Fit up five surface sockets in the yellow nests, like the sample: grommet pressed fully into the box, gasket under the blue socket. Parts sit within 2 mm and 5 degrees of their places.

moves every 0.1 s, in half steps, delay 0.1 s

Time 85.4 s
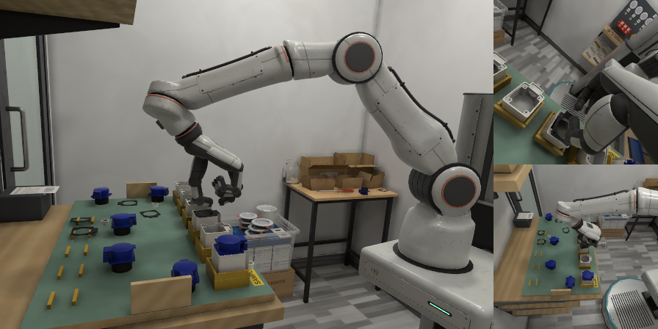C510 R485566459500600501590500543003t525549655i525585657m509562605r486557594l470555584e557475441

R504498500
R502502498
R502516500498502500500
R504528500
R504522500
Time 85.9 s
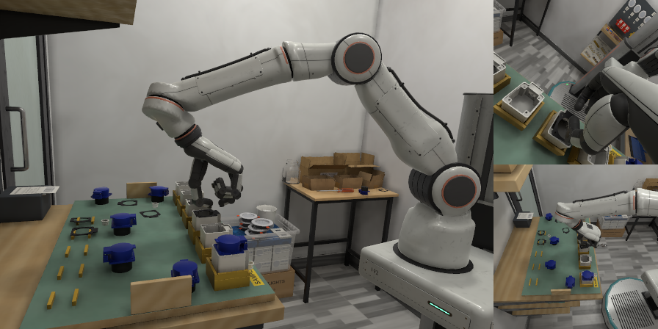C510 R485568459500600500591500542003t525549655i525585657m509562605r486557594l470555584e556475441

hold
R502498500
Rt500503500i501497500
Rt500505500i501495500
Ri500499500
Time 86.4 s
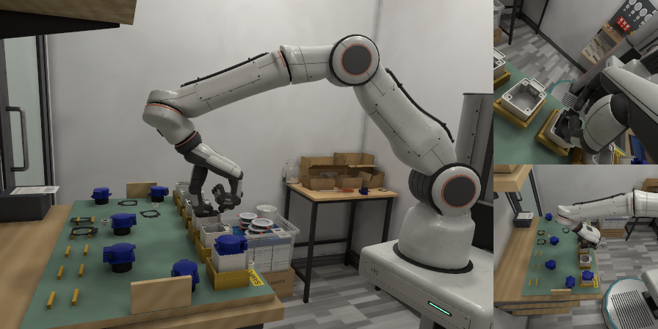C510 R485570459500600499591500542001t525550655i526584657m509562605r486557594l470555584e556476441

Rt500504499
Rt500503499
Rt500503500
Rt500503500
Rt500499499i500497498m500500499r500500499
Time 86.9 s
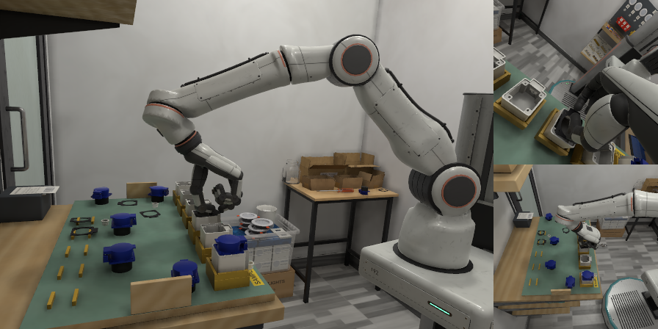C510 R485570459500600499591500542000t525556655i526584657m509562605r486557594l470555584e556476441

Rt500499499m500500496r500501496l500501497
Rt500500499i500496499m500499495r500500496
Rm500500495r500500496l501500496
Rt500502499m500500496r500501496l501500497
Rl500501497
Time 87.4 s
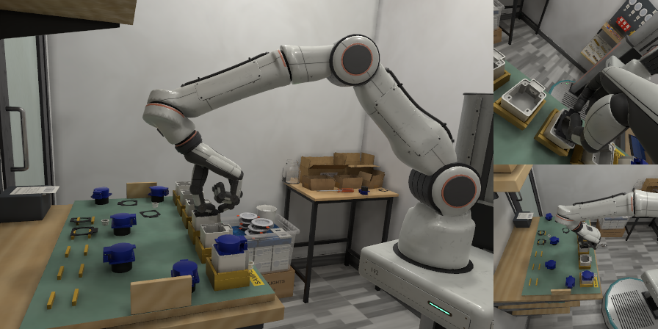C510 R485570459500600499591500542000t524555654i525583657m509562599r486557588l470556580e556475441

R502496500m500500498
R500480500502502498500r500501499
R500466500504506494500
R500478500510512484500
R500502500513516476500
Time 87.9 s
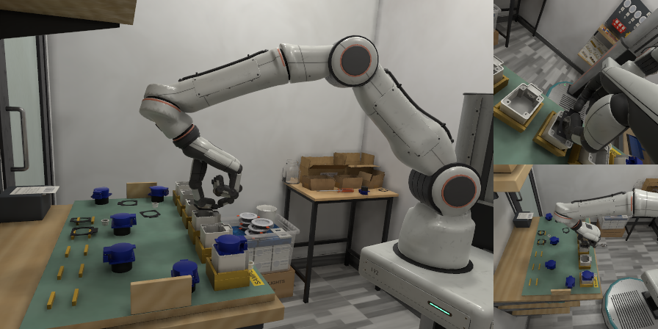C510 R485565459505600503592494538000t524555654i525582657m509562597r486559586l469557578e553478441

R498514498511512482500
hold
R504500500
hold
hold
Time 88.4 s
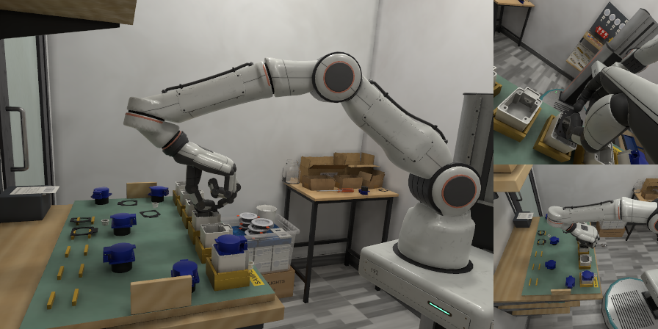C510 R485567459514599507593485532000t524555654i525582657m509562597r486559586l469557578e547484441

R502506500498502500500
R502512498498506500500
R502512500
R502506500
R500502498
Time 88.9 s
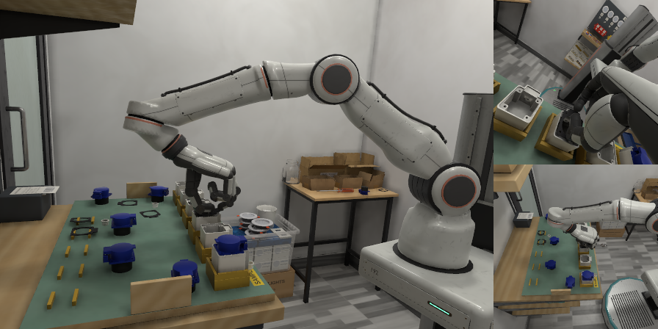C510 R485570459514599506594485530000t524555654i525582657m509562597r486559586l469557578e546486441

R496500498
R498500498500500502500
R502500500498500504500t500501500i500498499
Ri500499500
R502498500t500499500i500501500
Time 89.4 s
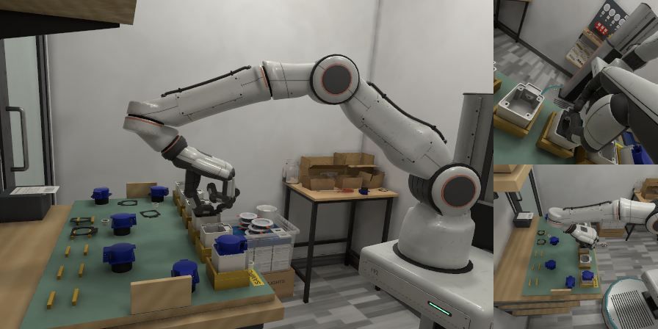C510 R485570459512599505594487530000t524555654i525582657m509562597r486559586l469557578e547485441

Rt500498500
Rt500497500i500502500
Rt500496500i500503500
Rm500500501r500500501l500500501
Rt500497500m500500503r500500503l500500502
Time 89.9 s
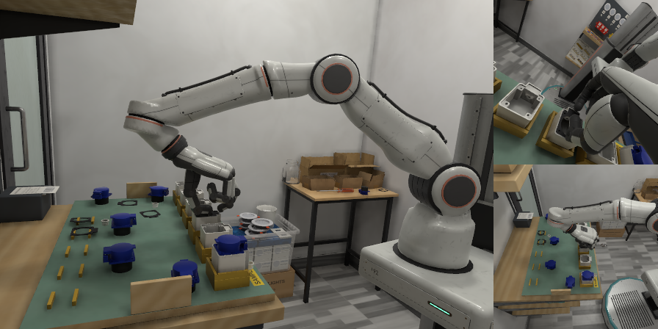C510 R485570459512599505594487530001t524551654i525585657m509562597r486559586l469557578e547485441

Ri500500499m500500506l501498504
Rm500500506r500500503l501498504
Ri500499500m500500503r499500503l501499503
Rm500500502r499500503l500500502
Rm500500502r500499502l500500502
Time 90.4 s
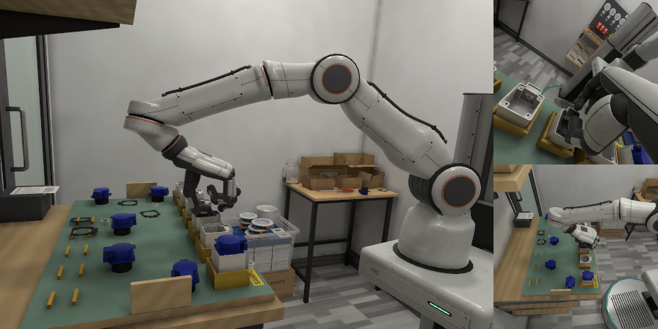C510 R485570459512599505594487530003t524549654i526585657m509562604r486558592l470555584e547485441

R502496500r500499502
R502474500
R506446496500494502500t500497501i499502500
R517428473500472504500t500495500i499504499
R532426449502448506500t500496500
R546448429502432506500i500502500
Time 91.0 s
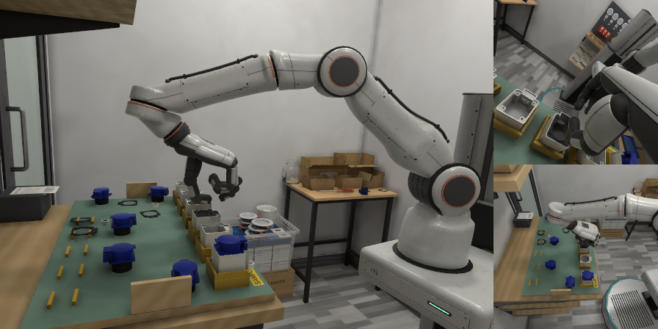C510 R486559455509599507589489543008t524545655i525588656m509562605r486557594l469555585e556475436

R554476418500426506500
R557494410500422506500
R561498406498418508500
R559504410496416508500
R552516422494418506500
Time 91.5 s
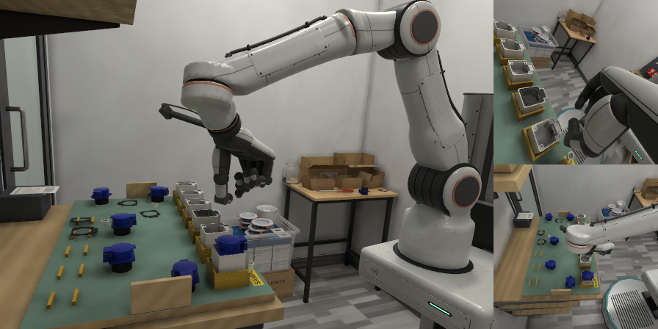C510 R499554435498600509545493589010t524544654i525589657m509562605r486557594l469555585e582459429

R538536443492422504500
R527556465492428502500
R514568486492444502500
R506576496494460502500
R500570502496476502500
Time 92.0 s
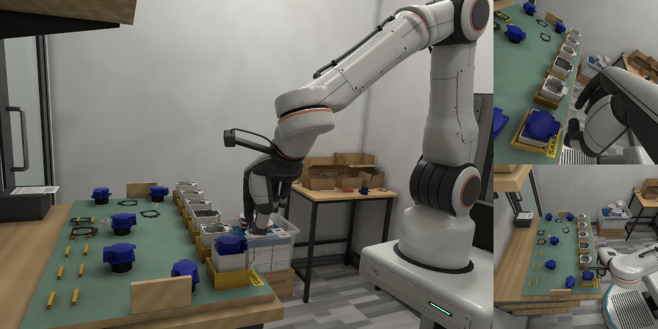C510 R507568420490599499474498597010t524544654i525589657m509562605r486557594l469555585e604452434

R500560504496488500500
R500538504498496500500
R500514504
hold
hold
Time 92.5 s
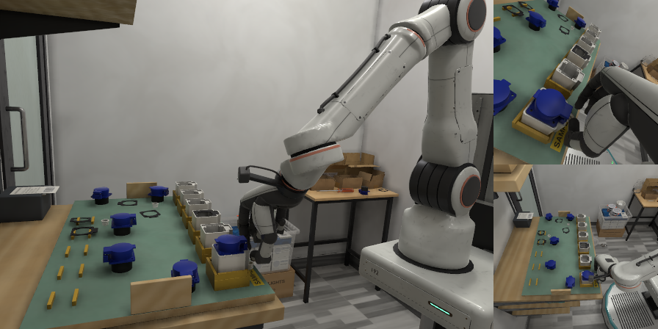C510 R507579420490599497466499594010t524544654i525589657m509562605r486557594l469555585e601453432

hold
hold
R498500502
hold
R498500502
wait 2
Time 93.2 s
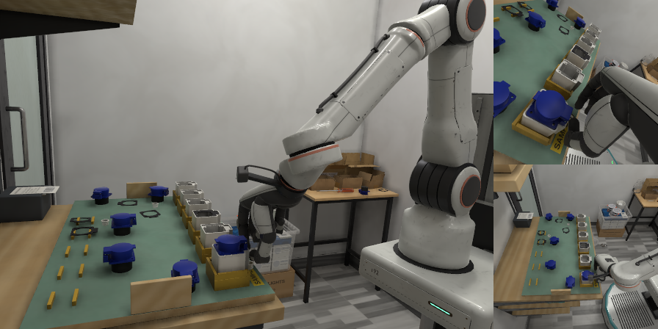C510 R507579420490599497466499594010t524544654i525589657m509562605r486557594l469555585e601453432

R502516500
R502530500t500504500i500497500
R502524500t500506500i500495500
Ri500495500
R500498502t500503500i501495500
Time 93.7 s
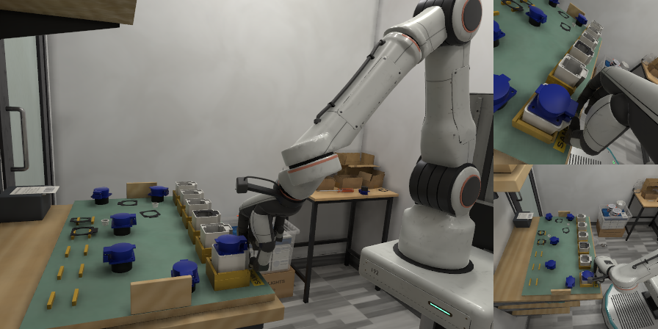C510 R507584420490599497466499594004t524548654i525586657m509562605r486557594l469555585e598454431

R500498502t500502500i501495500
Rt500498500i500499500
Rt500501498i500498498m500500499r500500499l501500499
Rt501503497i501496497m500500495r500500496l501501496
Rt501507498i501493497
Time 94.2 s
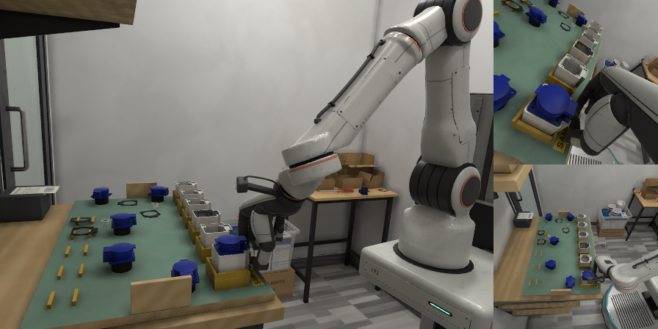C510 R507584420490599497466499594003t524548654i526583657m509562605r486557593l470555584e598454431

Rm500500495r500500496l501501496
Rm500500495r500500496l501501496
Rr500501496
Rm500500496r500501496l500501497
R500498500m500500496r500501496l500501497
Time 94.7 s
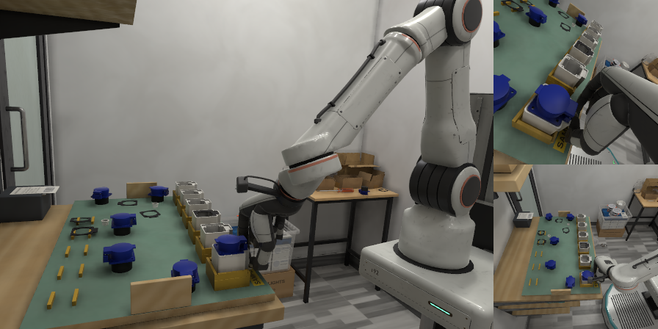C510 R507584420490599497466499594002t524549655i525582657m509562596r486558585l470557577e598454431

R500486500
R502472502498502500500m500500496r500501496l500501497
R508474510496512496500
R517484520494526488500m500501497r499502498l500501498
R529490529487546476500
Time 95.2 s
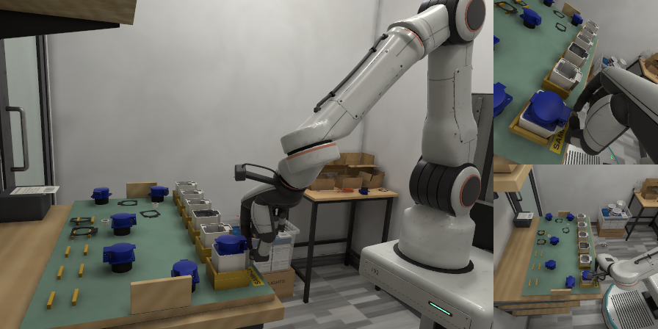C510 R509579422493600495475503597002t524549655i525582657m510562590r486559580l469559573e600453433

R541492535481566469500m500502499r499502499
R547494529477574465500
R547496519475576465500
R544498511471576465500
R538498503469574465500
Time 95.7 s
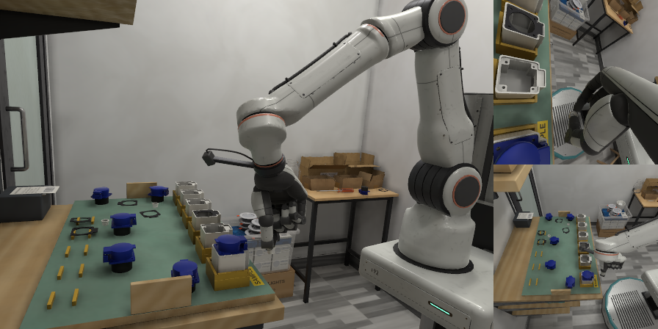C510 R520578427511596474536520591003t524549655i525582657m509564589r485561580l469559573e593455434

R530498497467574467500
R524500493465576469500
R514502492463574473500
R504502492461574477500
R494502492459574479500
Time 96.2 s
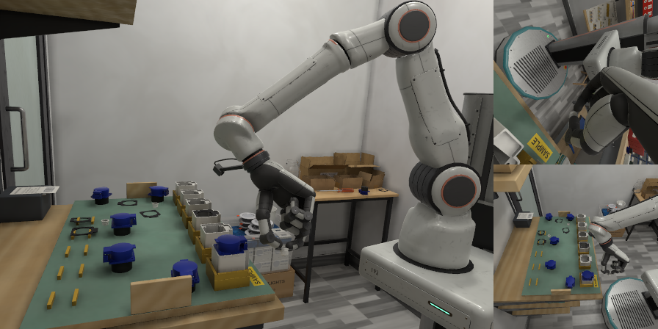C510 R526577423501577436593523530003t524549655i525582657m509564589r485561580l469559573e581459444

R484502496459576483500
R472502503460576487500
R466504509458576489500
R459504519456578493500
R455504527458578497500
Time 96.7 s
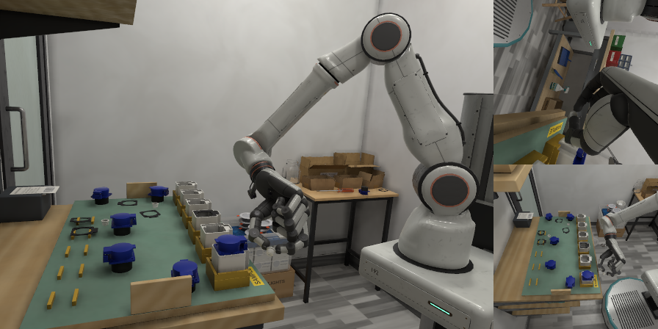C510 R517577423464554424592510463003t524549655i525582657m509564589r485561580l469559573e578461454

R453504539460578499500
R451504547462578503500
R458504555470566505500
R468502553478550505500
R481502535488530502500
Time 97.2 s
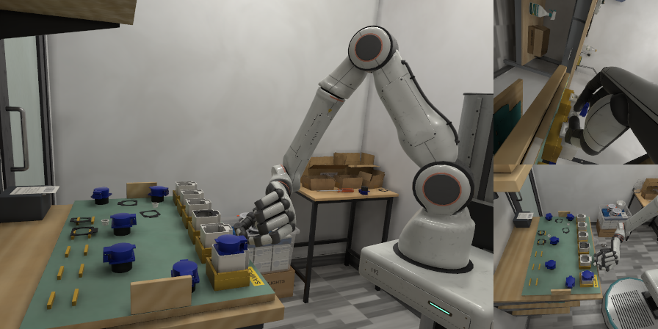C510 R501576437419530450548487413003t524549655i525582657m509564589r485561580l469559573e576466469

R494500514
hold
hold
R502500498
hold
R502500496
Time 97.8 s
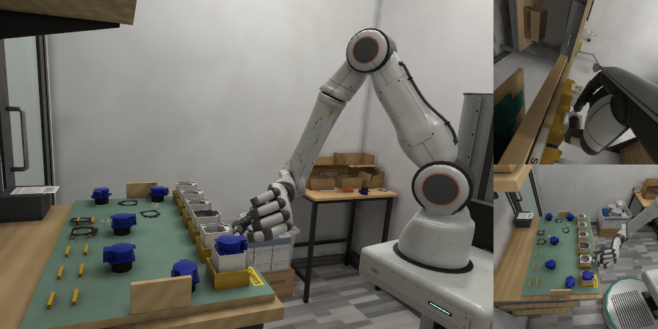C510 R500576439416529454544486411003t524549655i525582657m509564589r485561580l469559573e577466470

R502500494
Rt500507496
hold
R502498500
hold
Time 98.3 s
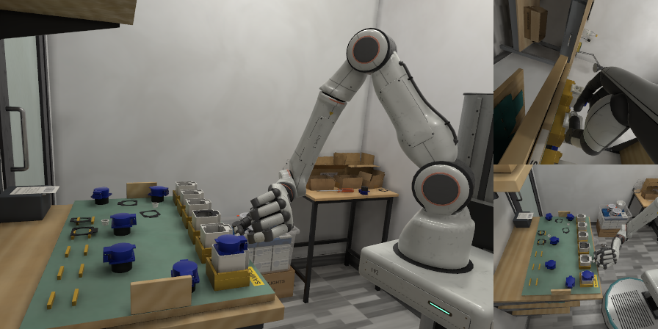C510 R500576438416529454544486411003t524549655i525583657m509564589r485561580l469559573e577466470

R500498498
R494500496
R490500494
R490498494
R494498498
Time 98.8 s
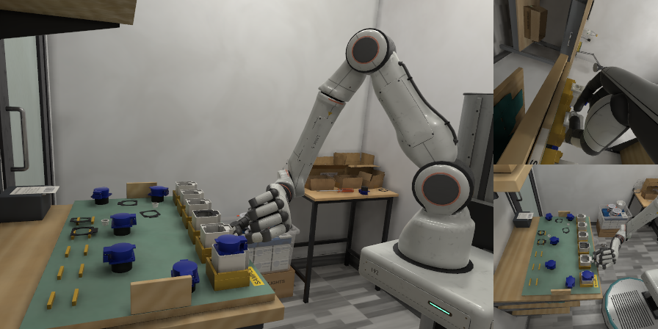C510 R499576437416529454544486411003t524549655i525583657m509564589r485561580l469559573e576466469

R496496500
R498496500498502504500
R498500496494510514500
R498506494493516522500
R498508494493518522500
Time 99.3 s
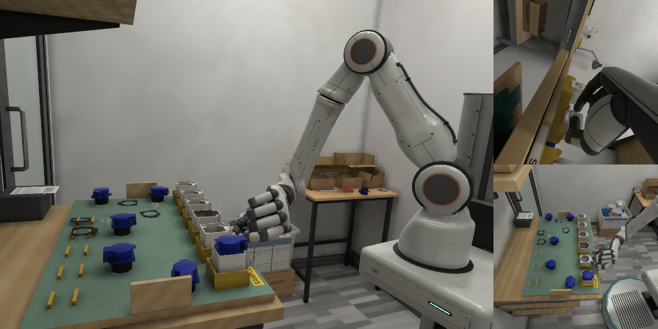C510 R497576437412522457541486410003t524549654i525583657m509564589r485561580l469559573e575467470

R500506496495514518500
hold
hold
hold
R502498498
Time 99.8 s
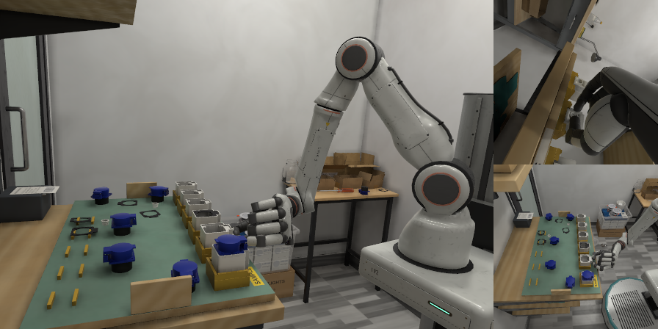C510 R497576437408511464535487407003t524549654i525583657m509564589r485561580l469559573e571471473

R498500496
R496502496498502504500
R494502496
R494500496
hold
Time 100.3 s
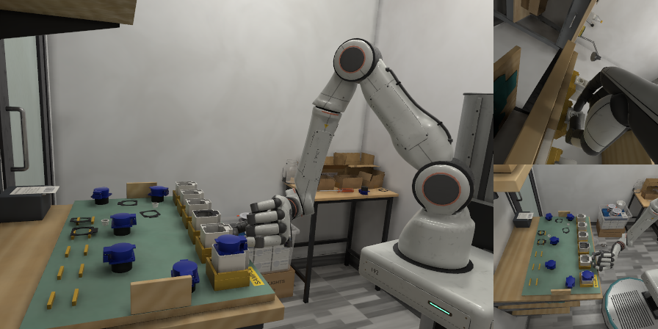C510 R496576436407510464534487407003t523549654i526582657m509564589r485561580l469559573e570472473

hold
Rt501505498i501496498
R500500498t500502499i500499499
Rt500499500i500501500
Rt500498500
Ri500502500
R502498500i499503500m500499502r500499501l500499501
Rt501500500i500502500m500499505r500498503l500499502
Rt501501500i500501500m500499508r500498506l500500504
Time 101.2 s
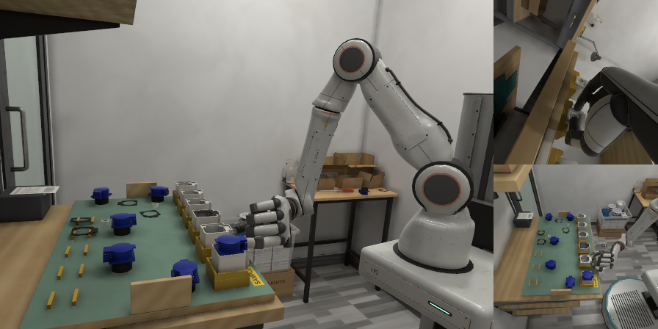C510 R496577436407510464534487407006t523547654i525585656m509564590r485561580l469559573e570472473

R500498502m499498510l501500505
Rm499500508r501496505l502497507
Rm500499505r501497505
Rm500500503r500498504l501498504
Rm500500503r500500503l500500503
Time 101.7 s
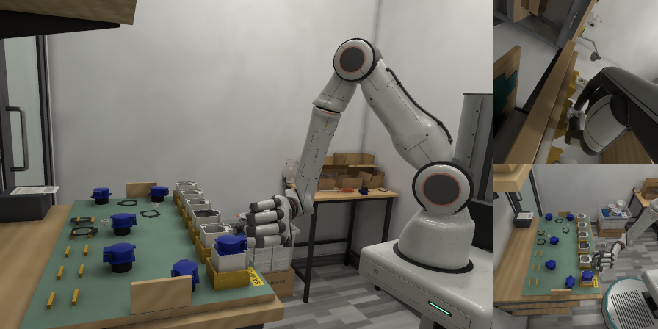C510 R496576436407510464534487407005t524548654i525586657m509562602r486555589l470556581e570472473

Rr500501502
R508500502r500501502
R518498505
R520490507t500501500i500499500r500501501
R512474504t500503499i500497499m500500498r500501499l501500498
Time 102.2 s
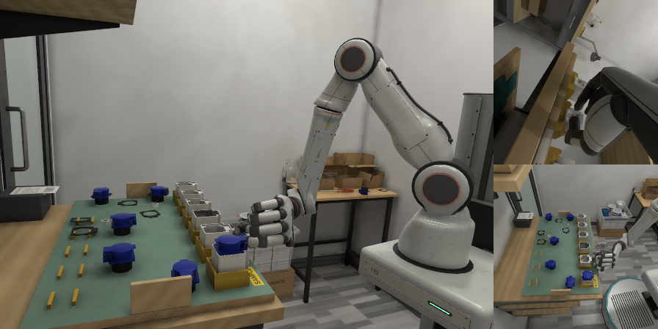C510 R498576437407510464534487407004t524548654i525586657m509561604r486556593l470556584e572471474

R498448508508488504500t500501500i500499500m500500501r500501501l501500500
R485420520522470509500t500502499i500497499m500500499r500500499l500500499
R469420539534456513500t500499501i500500501m500501502r500500502l500500501
R453448549541446517500
R440472556545442519500
